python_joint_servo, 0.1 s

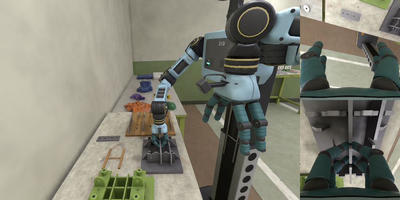R joints 42 18 -80 83 -133 79 79, 390 -31 64, -3 0 -100, -97 24 3, 0, tips 19 -7 130, 19 8 130, -19 8 130, -19 -7 130. L joints 84 96 -74 127 -83 98 -59, 343 382 391, 0 0 -100, 0 -100 0, 112, tips 19 66 131, 19 -66 131, -19 -66 131, -19 66 131. Torso joints 936. Base. Camera 587 637 583, -20 -92 -35, -97 23 -3
right.servo_j([0.728, 0.310, -1.392, 1.450, -2.327, 1.386, 1.383])
right.gripper.move(0.000)
right.move_thumb(0.019, -0.007, 0.130)
right.move_index(0.019, 0.008, 0.130)
right.move_middle(-0.019, 0.008, 0.130)
right.move_ring(-0.019, -0.007, 0.130)
left.servo_j([1.465, 1.681, -1.285, 2.215, -1.454, 1.707, -1.027])
left.gripper.move(0.112)
left.move_thumb(0.019, 0.066, 0.131)
left.move_index(0.019, -0.066, 0.131)
left.move_middle(-0.019, -0.066, 0.131)
left.move_ring(-0.019, 0.066, 0.131)
torso.move(0.936)
base.move(0.000, 0.000, 0.000)

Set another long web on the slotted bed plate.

right.servo_j([0.722, 0.300, -1.397, 1.425, -2.334, 1.370, 1.377])
right.move_thumb(0.019, 0.016, 0.116)
right.move_index(0.019, -0.027, 0.102)
right.move_middle(-0.019, -0.027, 0.103)
right.move_ring(-0.019, 0.027, 0.104)
left.servo_j([1.465, 1.682, -1.285, 2.216, -1.454, 1.707, -1.027])
